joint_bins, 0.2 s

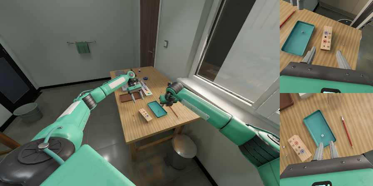R joints 76 1 -77 76 -121 79 35, 665 155 118, 32 24 -92, 60 -80 0, 20. L joints 61 49 -51 69 109 -105 -96, 623 357 109, -30 -60 -74, -89 45 -1, 64. Torso joints 591. Camera 131 48 598, 69 42 -59, 52 -86 0

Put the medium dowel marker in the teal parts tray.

done
